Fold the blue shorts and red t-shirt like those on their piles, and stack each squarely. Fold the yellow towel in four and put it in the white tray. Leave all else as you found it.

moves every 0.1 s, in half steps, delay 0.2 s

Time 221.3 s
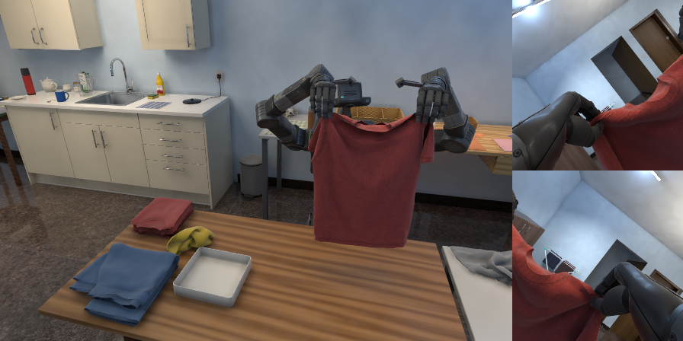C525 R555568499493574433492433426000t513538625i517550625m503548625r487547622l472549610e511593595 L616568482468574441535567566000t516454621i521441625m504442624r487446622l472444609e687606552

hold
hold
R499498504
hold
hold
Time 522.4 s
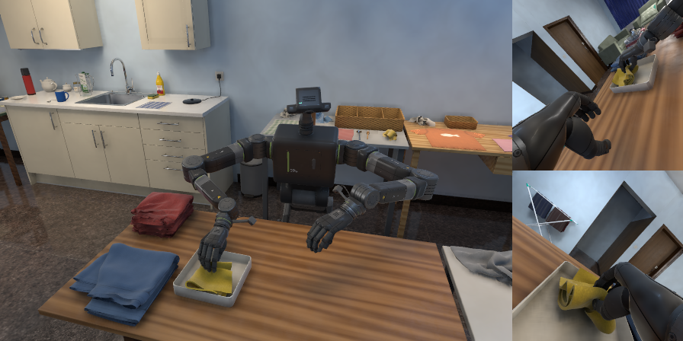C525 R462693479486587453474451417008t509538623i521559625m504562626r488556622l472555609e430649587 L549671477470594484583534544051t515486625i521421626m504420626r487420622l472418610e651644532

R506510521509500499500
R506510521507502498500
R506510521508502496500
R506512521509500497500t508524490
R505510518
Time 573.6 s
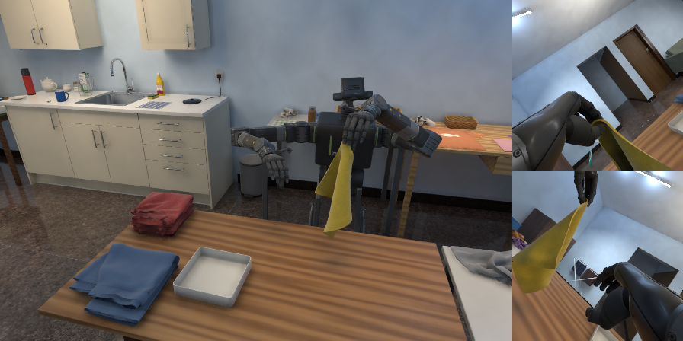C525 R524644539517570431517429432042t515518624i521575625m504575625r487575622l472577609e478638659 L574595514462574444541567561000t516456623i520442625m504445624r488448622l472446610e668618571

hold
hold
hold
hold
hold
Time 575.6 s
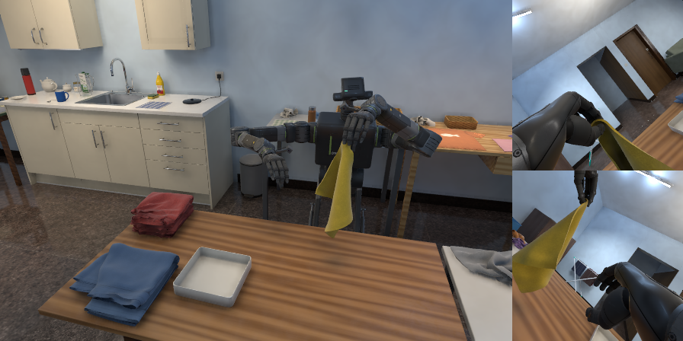C525 R524644539517570431517429432042t515518624i521575625m504575625r487575622l472577609e478638659 L574595514462574444541567561000t516456623i520442625m504445624r488448622l472446610e668618571

hold
hold
hold
hold
hold
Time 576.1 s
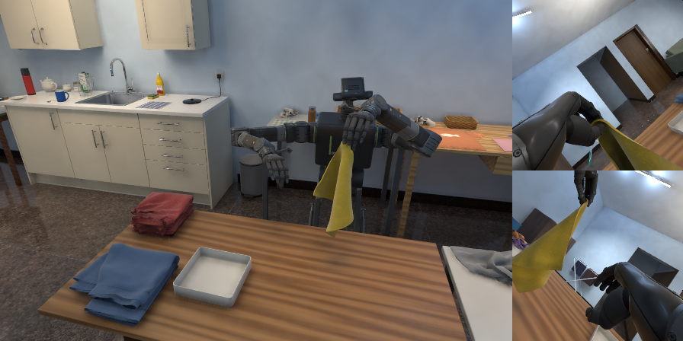C525 R524644539517570431517429432042t515518624i521575625m504575625r487575622l472577609e478638659 L574595514462574444541567561000t516456623i520442625m504445624r488448622l472446610e668618571

hold
hold
hold
hold
hold
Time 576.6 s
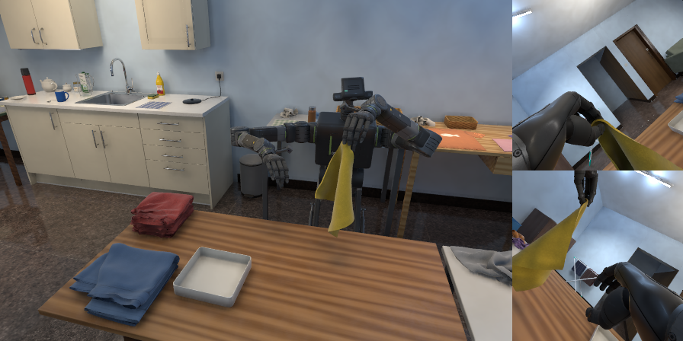C525 R524644539517570431517429432042t515518624i521575625m504575625r487575622l472577609e478638659 L574595514462574444541567561000t516456623i520442625m504445624r488448622l472446610e668618571

hold
hold
hold
hold
hold
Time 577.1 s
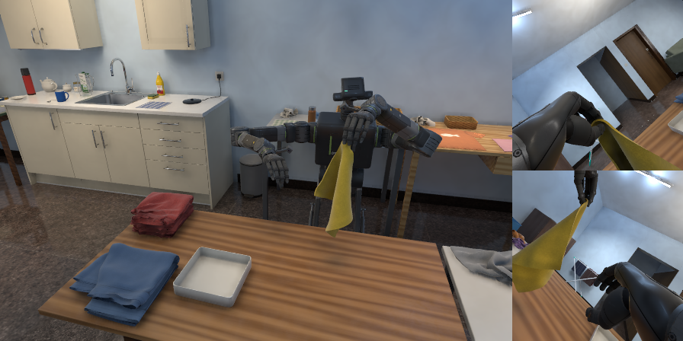C525 R524644539517570431517429432042t515518624i521575625m504575625r487575622l472577609e478638659 L574595514462574444541567561000t516456623i520442625m504445624r488448622l472446610e668618571

hold
hold
hold
hold
hold
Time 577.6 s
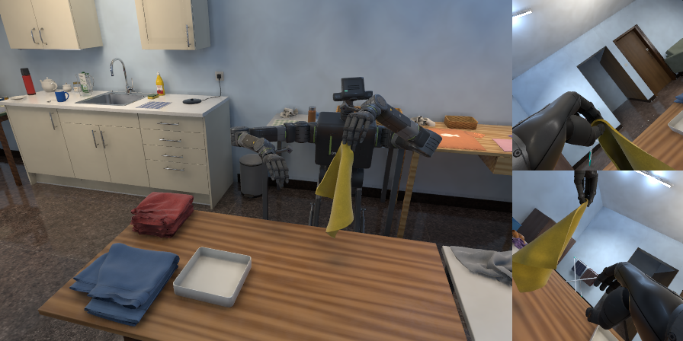C525 R524644539517570431517429432042t515518624i521575625m504575625r487575622l472577609e478638659 L574595514462574444541567561000t516456623i520442625m504445624r488448622l472446610e668618571

hold
hold
hold
hold
hold
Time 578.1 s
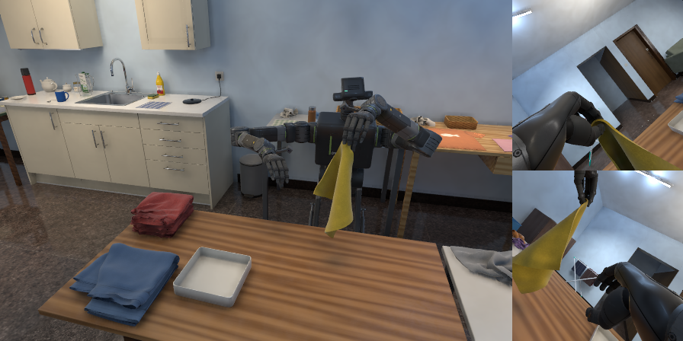C525 R524644539517570431517429432042t515518624i521575625m504575625r487575622l472577609e478638659 L574595514462574444541567561000t516456623i520442625m504445624r488448622l472446610e668618571

hold
hold
hold
hold
hold
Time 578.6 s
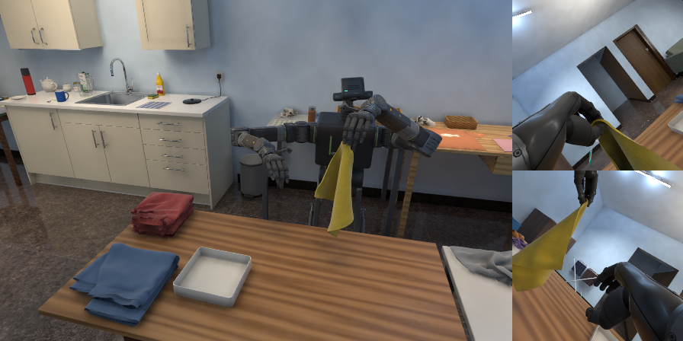C525 R524644539517570431517429432042t515518624i521575625m504575625r487575622l472577609e478638659 L574595514462574444541567561000t516456623i520442625m504445624r488448622l472446610e668618571

hold
hold
hold
hold
hold
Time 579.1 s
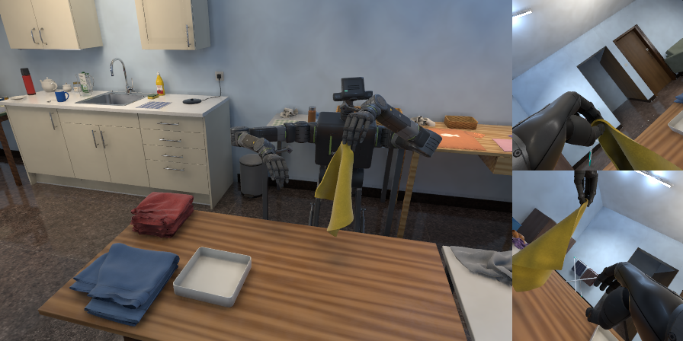C525 R524644539517570431517429432042t515518624i521575625m504575625r487575622l472577609e478638659 L574595514462574444541567561000t516456623i520442625m504445624r488448622l472446610e668618571

hold
hold
hold
hold
hold
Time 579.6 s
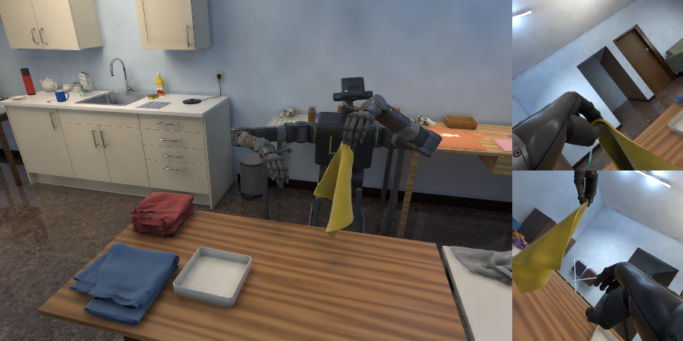C525 R524644539517570431517429432042t515518624i521575625m504575625r487575622l472577609e478638659 L574595514462574444541567561000t516456623i520442625m504445624r488448622l472446610e668618571

hold
hold
R504496501501498496500 L504498501500502500500
R507496498505498491500 L504498499500504500500
R511498497507496485500 L506496495500506500500
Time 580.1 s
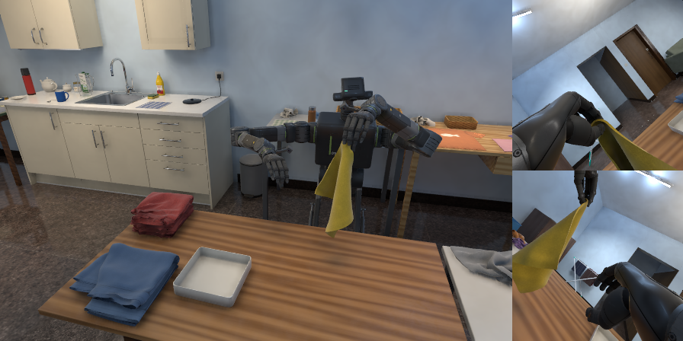C525 R524644539518571431517429431042t515518624i521575625m504575625r487575622l472577609e478638659 L574595514462574445542567561000t516456623i520442625m504445624r488448622l472446610e668618571

R516500497508496482500 L506496495500508500500
R514498494509494480500 L506498495500510500500
R516496495509494480500 L508498496500512500500
R516498495509494480500 L508496496499512502500
R516498495509494478500 L508496496499510502500
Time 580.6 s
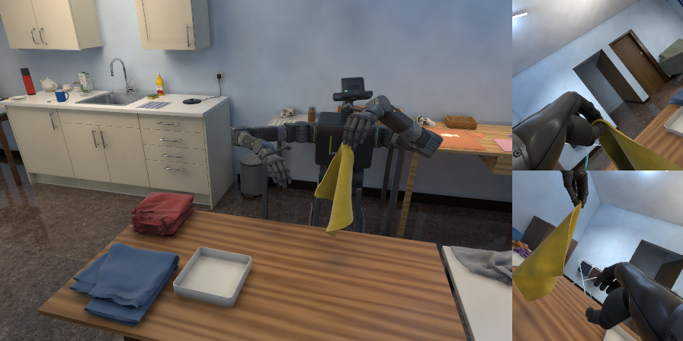C525 R527644538532571437509432427042t515518624i521575625m504575625r487575622l472577609e479636657 L574596513458574448546567558000t516456623i520442625m504445624r488448622l472446610e669619571

R516498495509494478500 L506498495500510500500
R514498494509494480500r500501500 L506498495500510500500
R516500495510494480500 L506496495500510500500
R516500495509494480500 L507496498500510500500
R516498495509496478500 L508496496500510500500
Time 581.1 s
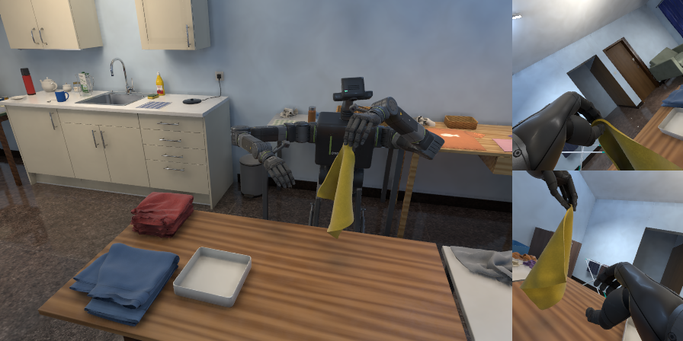C525 R531645536548569445500437422042t515518624i521575625m504575625r487576622l472577609e480636654 L575595511454574452551567554000t516456623i520442625m504445624r488448622l472446610e671621571

R516502495509496478500 L506498495499510502500
R516498495509494480500 L506498495499510502500
R516500495509494480500 L506498495500510500500
R514500494509494478500 L508496496500510500500
R516500495509494478500l500501500 L505496497500512500500
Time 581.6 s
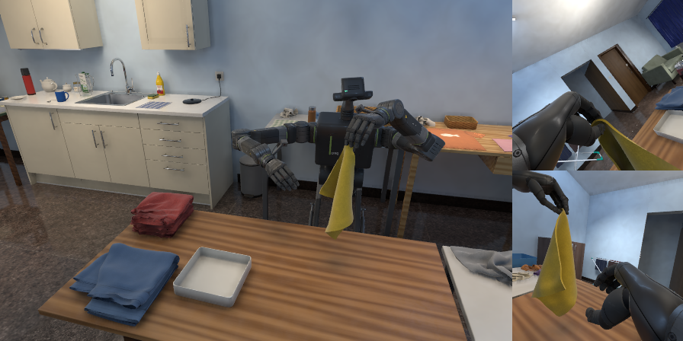C525 R535645534562562453493444417042t515518624i521576625m504575625r487576622l472577609e481640650 L576595510450574456556567549000t517456623i520442625m504445624r488448622l472446610e671622570

R516500495509494480500 L505498497500512500500
R518500495509494480500 L505498497500510500500
R516500495511494478500 L506498495499510502500
R516500495509494478500 L506498495499510502500
R516500495509496480500 L506498495500510500500
